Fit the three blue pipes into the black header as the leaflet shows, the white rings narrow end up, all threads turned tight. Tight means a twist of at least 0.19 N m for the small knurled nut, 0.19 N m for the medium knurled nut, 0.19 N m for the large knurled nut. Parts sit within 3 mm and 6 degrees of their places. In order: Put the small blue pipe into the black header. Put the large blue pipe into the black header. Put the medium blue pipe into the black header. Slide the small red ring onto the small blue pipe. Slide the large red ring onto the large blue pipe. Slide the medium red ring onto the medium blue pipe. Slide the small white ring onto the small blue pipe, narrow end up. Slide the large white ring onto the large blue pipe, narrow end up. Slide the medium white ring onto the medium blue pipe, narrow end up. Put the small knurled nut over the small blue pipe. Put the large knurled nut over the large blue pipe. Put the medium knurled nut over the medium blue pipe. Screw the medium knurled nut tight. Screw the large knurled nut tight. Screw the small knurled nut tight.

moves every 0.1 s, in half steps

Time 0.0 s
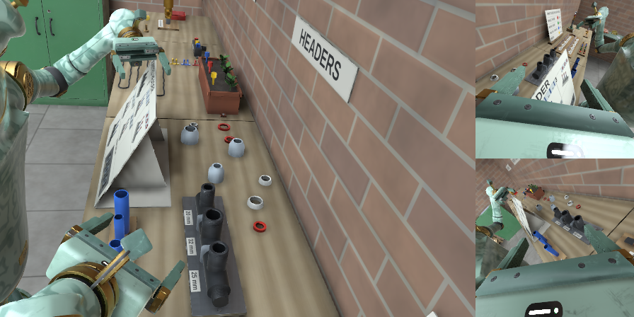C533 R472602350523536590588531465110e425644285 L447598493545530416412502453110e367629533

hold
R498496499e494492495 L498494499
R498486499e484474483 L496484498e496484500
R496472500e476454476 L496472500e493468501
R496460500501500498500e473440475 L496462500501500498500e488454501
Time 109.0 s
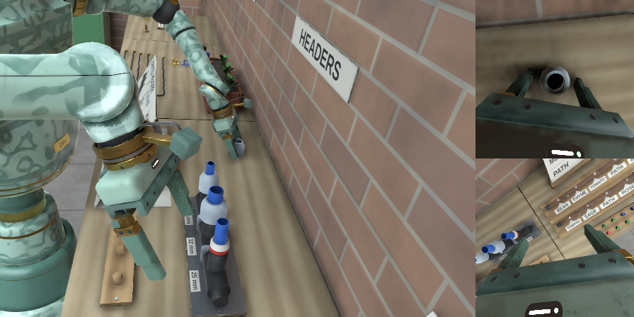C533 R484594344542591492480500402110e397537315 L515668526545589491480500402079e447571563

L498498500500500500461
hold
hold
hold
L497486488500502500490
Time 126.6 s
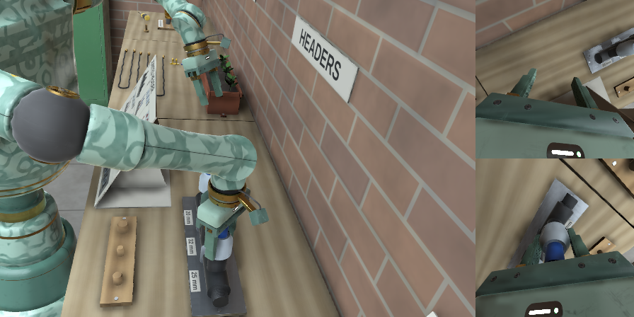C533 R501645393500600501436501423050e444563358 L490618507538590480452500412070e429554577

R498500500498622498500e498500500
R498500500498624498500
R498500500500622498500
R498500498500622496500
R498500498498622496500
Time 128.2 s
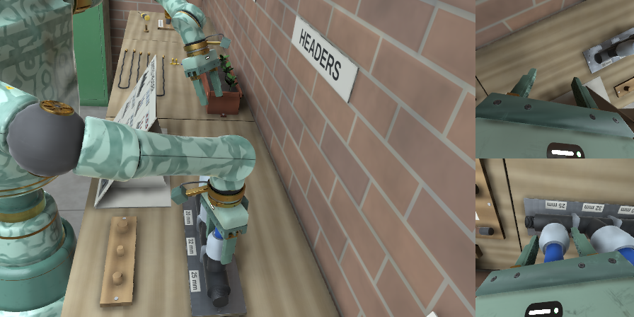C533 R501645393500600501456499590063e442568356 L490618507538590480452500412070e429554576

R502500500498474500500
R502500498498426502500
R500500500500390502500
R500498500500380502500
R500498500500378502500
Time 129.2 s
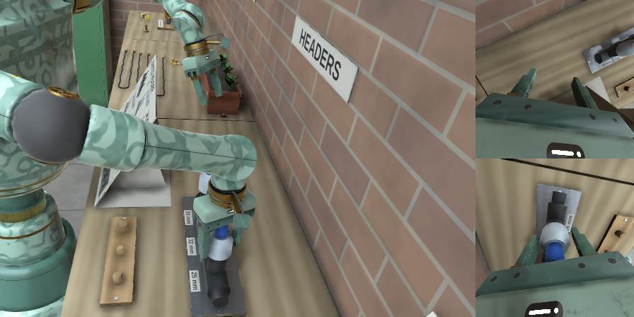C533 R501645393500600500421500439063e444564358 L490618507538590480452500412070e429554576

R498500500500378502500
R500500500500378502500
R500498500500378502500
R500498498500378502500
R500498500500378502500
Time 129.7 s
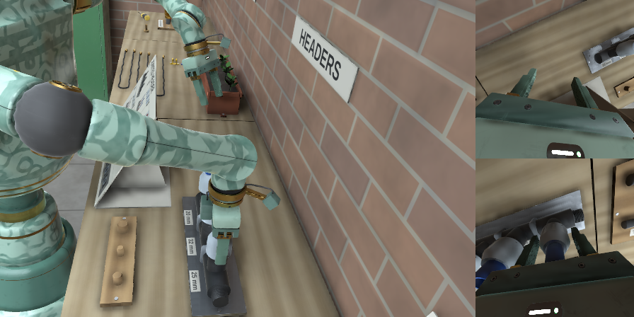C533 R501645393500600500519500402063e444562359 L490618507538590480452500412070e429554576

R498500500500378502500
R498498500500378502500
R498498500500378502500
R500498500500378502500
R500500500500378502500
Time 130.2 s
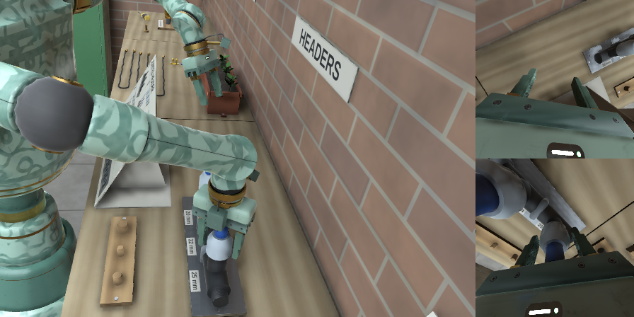C533 R501645393500600500596500473063e445560359 L490618507538590480452500412070e429554576

R500500500500378500500
R500498500500378502500
R498498500498404502493
R498500500500452500500
R498500500500486500493
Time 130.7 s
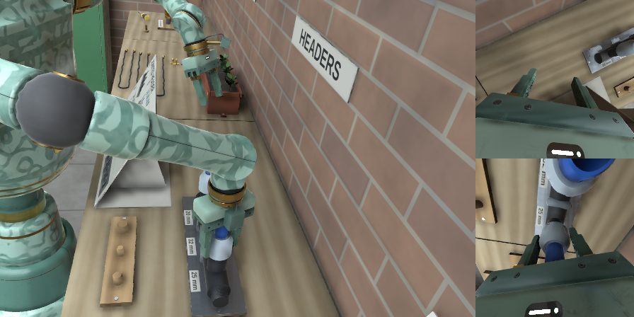C533 R501645393500600500583500555056e445559360 L490618507538590480452500412070e429554576

hold
R498500500500500500493
hold
R498500500500528500500
R498500500500574500500
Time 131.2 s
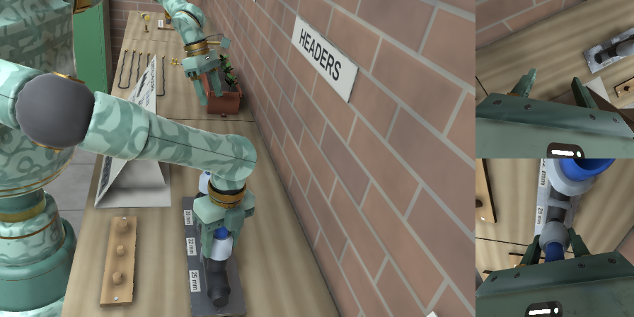C533 R501645393500600500586500551050e445559360 L490618507538590480452500412070e429554576

R498500500500608498500
R500500500500620498500
R500500500500622496500
R500500500500622496500
R500500500500622496500
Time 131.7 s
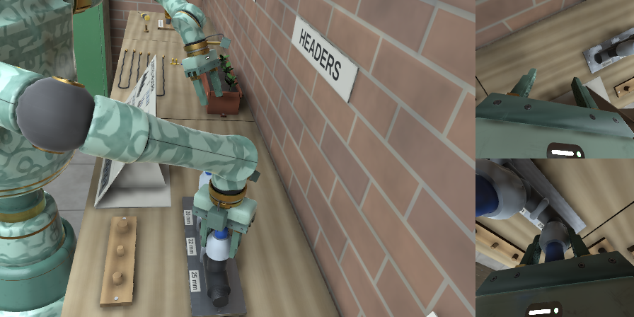C533 R501645393499600500588501452050e445561360 L490618507538590480452500412070e429554576

R500500500501622494500
R502500500499622494500
R502500500499622494500
R502500498497622494500
R502500498496622496500
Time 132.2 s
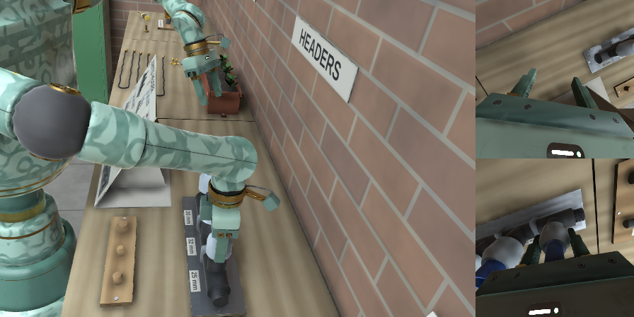C533 R501646393499600502497502400051e444563358 L490618507538590480452500412070e429554576

R500500498496624498500
R500500498496624498500e500496502
R500500498496622498500
R500500498498622498500
R500500498498622498500
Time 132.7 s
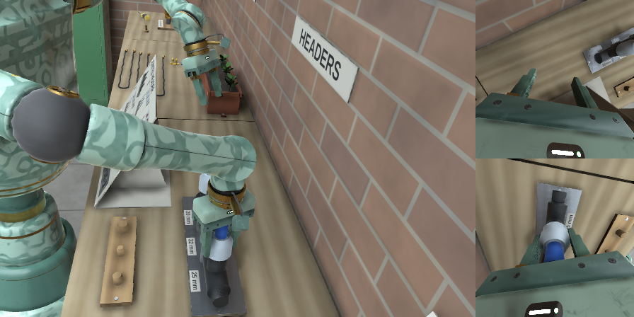C533 R501646393500600501409500458050e444564358 L490618507538590480452500412070e429554576

R500500498498622498500
R500500498500622498500
R498500498500624498500
R498500498500622496500
R498500498498622496500
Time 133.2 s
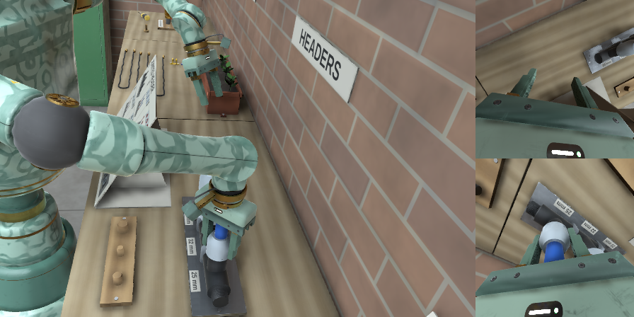C533 R502646393499600501422499562050e443566358 L490618507538590480452500412070e429554576

R498500498498596496500
R498500500498550496500
hold
hold
hold
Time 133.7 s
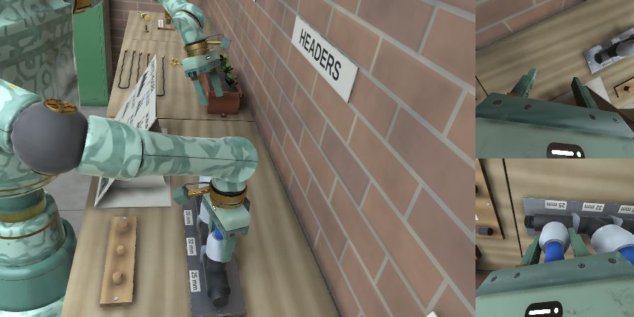C533 R502646393499600501456499590050e443568357 L490618507538590480452500412070e429554576

R498500498498498498512
hold
hold
hold
R500500502498474498500
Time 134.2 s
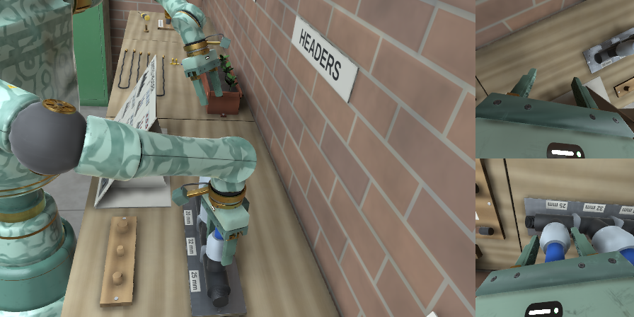C533 R501646392500600500454500589062e443568357 L490618507538590480452500412070e429554576

R500500502498426500500
R500498500500392502500
R500498500500380502500
R500498500500378502500
R500498500500378502500
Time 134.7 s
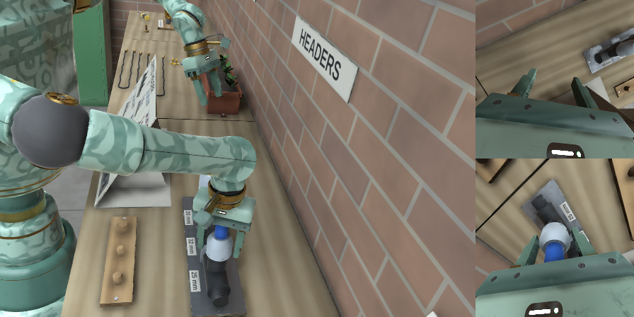C533 R501646393500600500401500511062e443565358 L490618507538590480452500412070e429554576

R500498500500378502500
R498500500498378502500
R498500500498378502500
R500498500500378502500
R500498500500378502500
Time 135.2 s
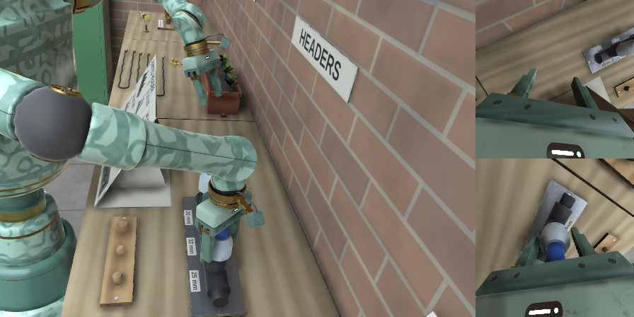C533 R502646393500600500445500416062e444563359 L490618507538590480452500412070e429554576

R500498500500378502500
R500500500500378502500
R500498500500378502500
R498498500500378502500
R498498500500378502500
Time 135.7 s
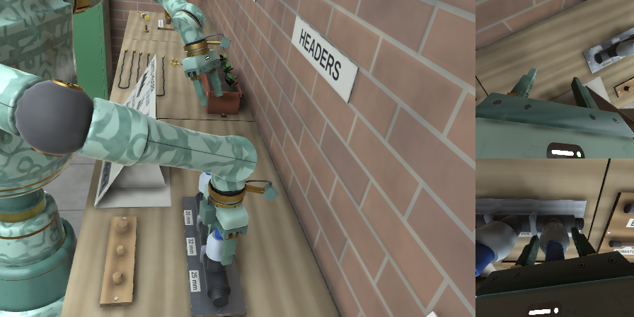C533 R502646393500600500540500408062e444561359 L490618507538590480452500412070e429554576

R500500500500378502500
R500500500500378502500
R500500500500378502500
R500498500500378502500
R500498498498378502500
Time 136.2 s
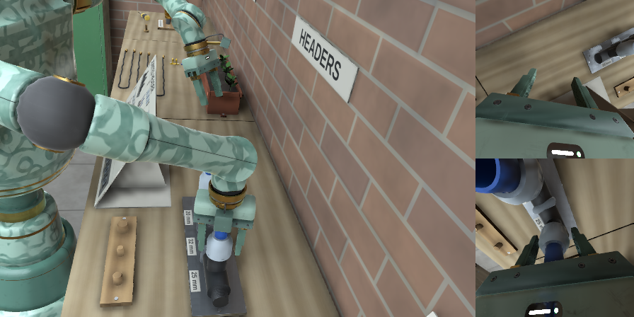C533 R502646393500600500600500505062e445560360 L490618507538590480452500412070e429554576

R498498500498378502500
R498498500500404502493
R500498500500452500500
R500500498500486500493
hold
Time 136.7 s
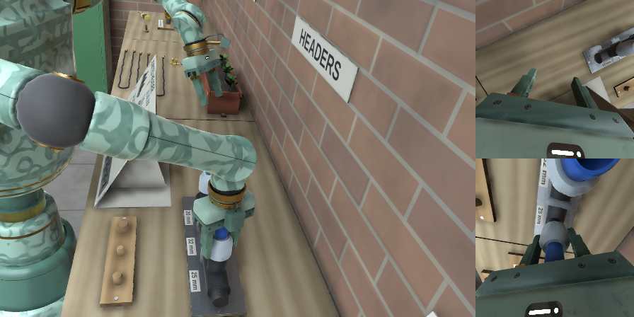C533 R501646393500600500582500557051e445559360 L490618507538590480452500412070e429554576

R500500500500500500493
hold
R500500500500528500500
R500500500500574498500
R500500500502608498500
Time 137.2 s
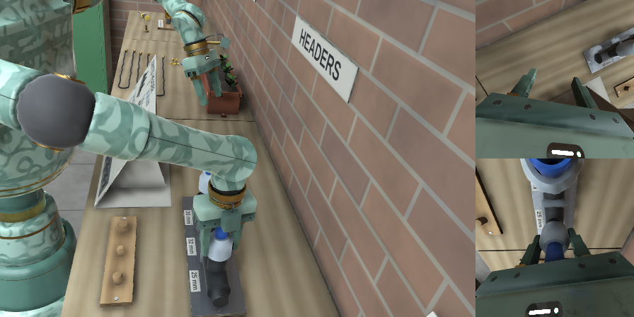C533 R501646393500600500596500526051e445560360 L490618507538590480452500412070e429554576

R500500500502620496500
R500500500500622496500
R502500500500622496500
R502500500501622494500
R502500500499622494500
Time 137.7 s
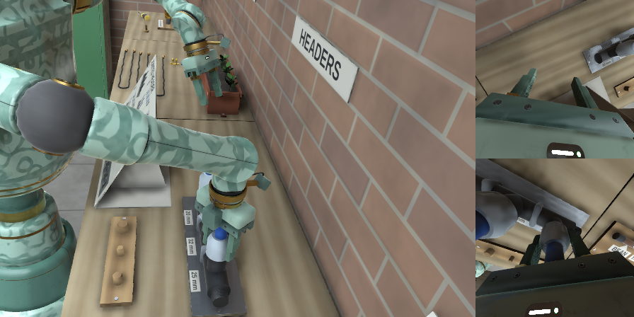C533 R501646393498600501567502426051e445561360 L490618507538590480452500412070e429554576

R502500500499622494500
R502502500499622494500
R502502498497622494500
R502502498496622496500
R502502498496622498500
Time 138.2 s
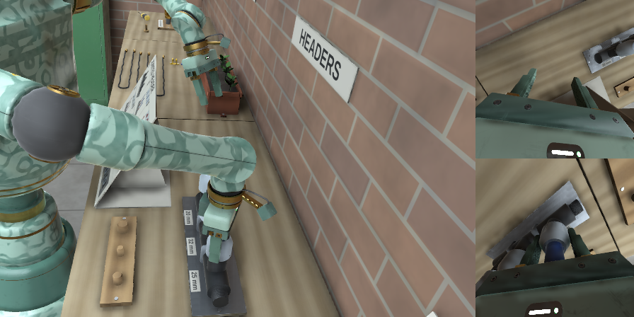C533 R501646393500600501475501403051e444563358 L490618507538590480452500412070e429554576

R502502498498622498500
R502502498498622498500
R502502498498622498500e500500502
R500502498498622498500
R500502498498622498500
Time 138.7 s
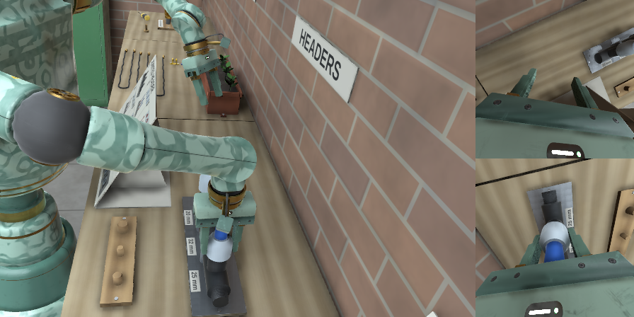C533 R501646393500600501401500489051e444564358 L490618507538590480452500412070e429554576

R500502498498624498500
R500502498498624498500
R500502498498622496500
R500502498498622496500
R500502498498596496500
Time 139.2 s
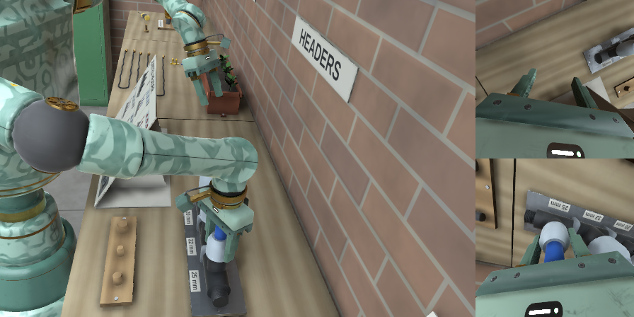C533 R502646393499600501445498583051e443567358 L490618507538590480452500412070e429554576

R500502498498550496500
hold
hold
hold
R498502498496498498512
hold
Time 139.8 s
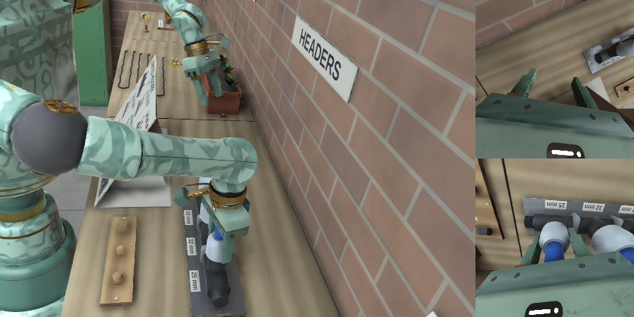C533 R502646393499600501456499590057e443568358 L490618507538590480452500412070e429554576

hold
hold
R500498502500474500500
R500498502500428500500
R500498500500392502500
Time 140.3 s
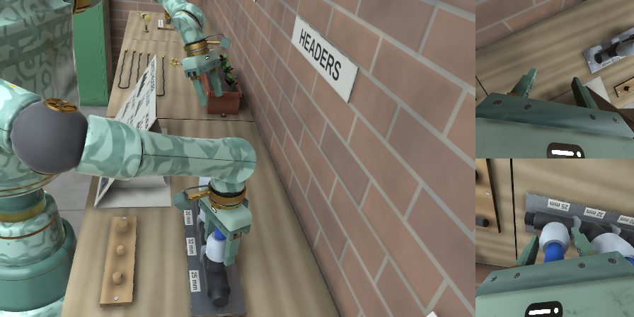C533 R502646393500600500436500577063e443567357 L490618507538590480452500412070e429554576

R500498500500378502500
R500498500500378502500
R500500500498378502500
R500500500498378502500
R498498500500378502500
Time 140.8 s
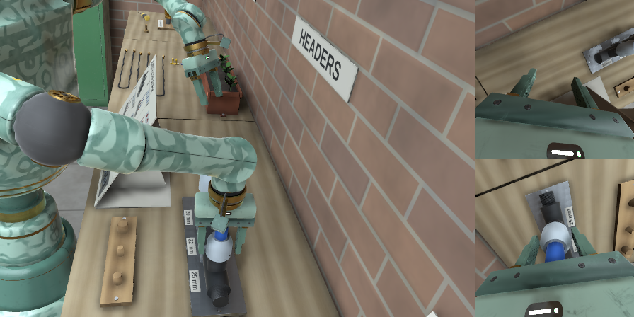C533 R502647393500600500402500478063e444565359 L490618507538590480452500412070e429554576

R498498500500378502500
R500498498500378502500
R500498500500378502500
R500500500500378502500
R498500500500378502500
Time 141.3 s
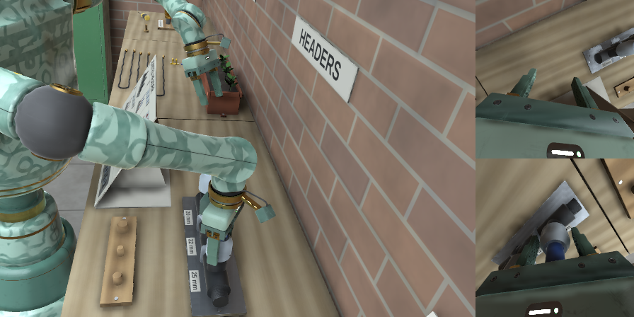C533 R502646393500600500476500403063e444563359 L490618507538590480452500412070e429554576

R500498500500378502500
R500498500500378502500
R500500500500378502500
R500498500500378502500
R498498500500378502500
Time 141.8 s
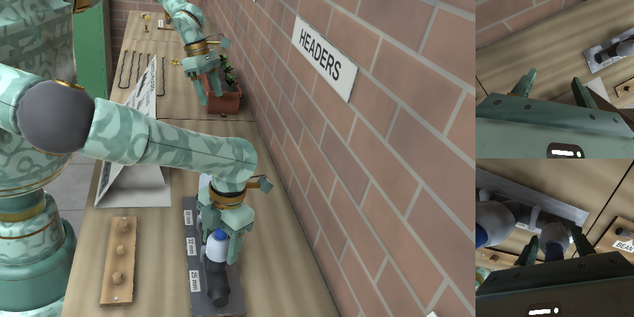C533 R502646393500600500575500434063e445561360 L490618507538590480452500412070e429554576

R498500500500378502500
R500500500500378502500
R500498500500378502500
R498498500500378502500
R498500500500404500493
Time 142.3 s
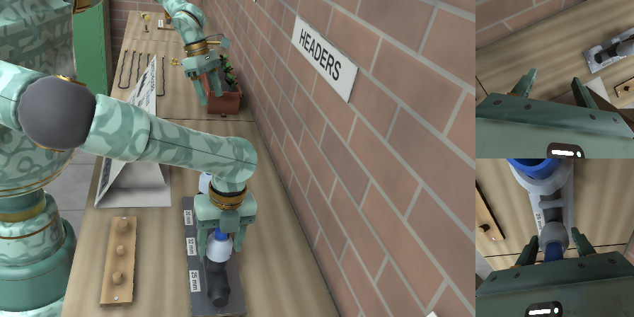C533 R502646393500600500593500538063e445560360 L490618507538590480452500412070e429554576

R500500500500452500500
R500498500500486500493
hold
R500498500500500500493
hold
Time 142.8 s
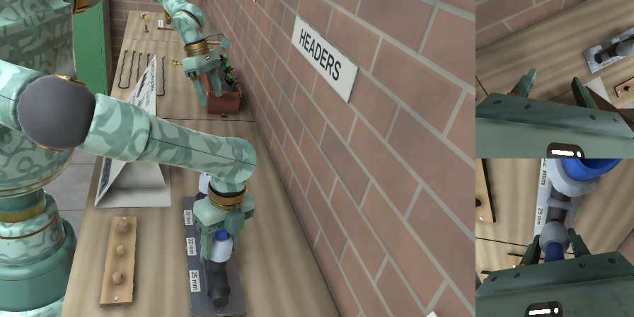C533 R501647393500600500582500557051e445560360 L490618507538590480452500412070e429554576

R500498500500528500500
R500498500500574498500
R500498500500608498500
R500498500500622498500
R502498500500622496500
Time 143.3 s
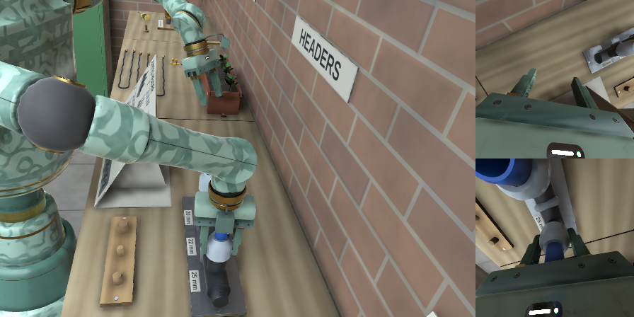C533 R501647393499600500600501494051e445561360 L490618507538590480452500412070e429554576

R502498500500622496500
R502500500498622496500
R502500500499622494500
R502500500499622494500
R502500500499622494500
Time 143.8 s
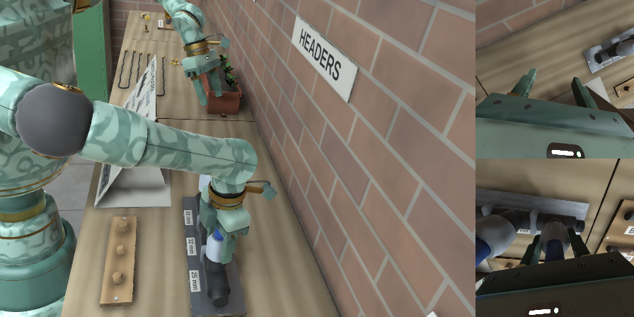C533 R501647393499600501539502408051e444563359 L490618507538590480452500412070e429554576

R502500498496622496500
R502500498496622498500
R502500498498622498500
R502500498496622498500
R502500498496622498500e502498504
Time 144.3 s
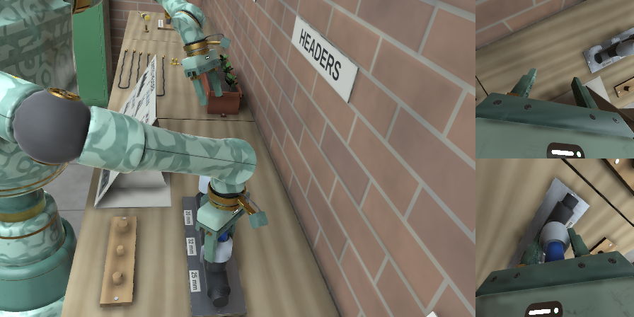C533 R501647393499600501445501417051e444565358 L490618507538590480452500412070e429554576

R502500498498622498500
R502500498498622498500
R502500498498622498500
R500500498498622496500
R500500498498622496500
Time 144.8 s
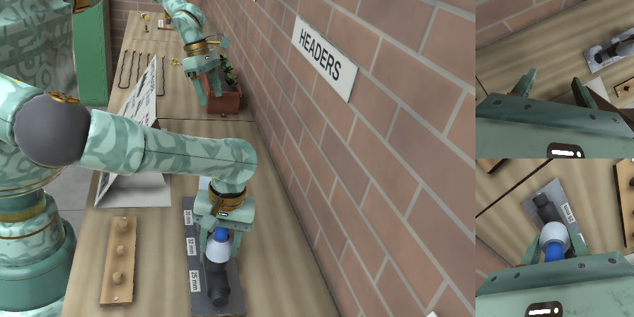C533 R501647393499600501403499522051e444566358 L490618507538590480452500412070e429554576

R500500498498624496500
R500500498498622496500
R500500498498596496500
R500500498496550496500
R500500500498518498504
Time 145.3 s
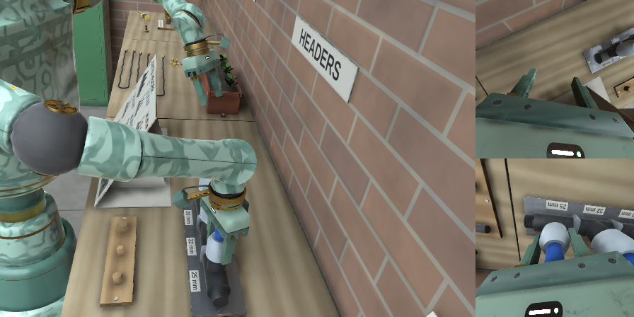C533 R501647393499600501452499588052e443568358 L490618507538590480452500412070e429554576

R502500500498508498500
hold
hold
hold
R502500500498504498518
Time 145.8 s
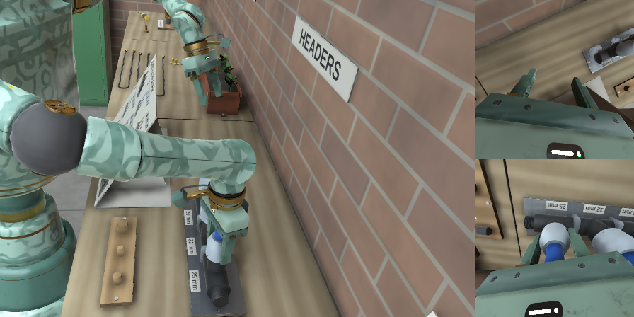C533 R501647392500600501454499589066e443568357 L490618507538590480452500412070e429554576

hold
hold
hold
R500488500500474500500
R500470500500430500500
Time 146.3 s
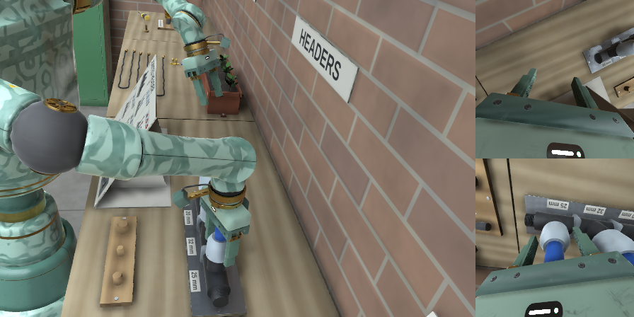C533 R502645393500600500444500583069e443568357 L490618507538590480452500412070e429554576

R500458500500396502500
R498454500498384502500
R498454500498382502500
R500454500500382502500
R500454500500382504500
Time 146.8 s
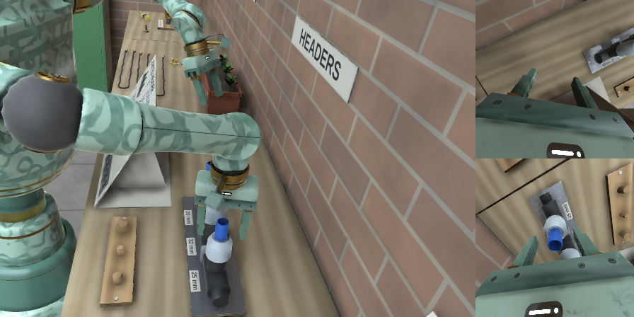C533 R502634393500600500400501493069e443558356 L490618507538590480452500412070e429554576

R500454500500380502500
R500454502500380502500
R498454504498382502500
R497458512498382502500
R495466524500382502500
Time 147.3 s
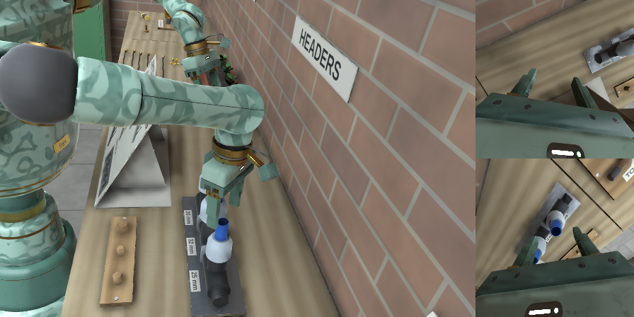C533 R501623394500600500459500409069e443549356 L490618507538590480452500412070e429554576

R496478536500380502509
R493488542500382502500
R493496545498382502500
R493498545500382502500
R493500545500380502500
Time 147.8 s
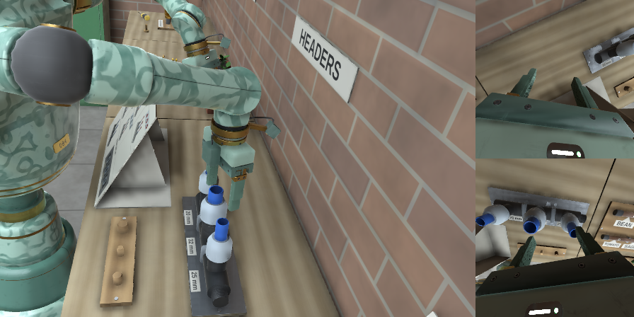C533 R500620406500600500561500420078e445546362 L490618507538590480452500412070e429554576

R493500543500382502500
R493502543500382502500
R493506543500382502500
R494516538500382500500
R495530526500382500500
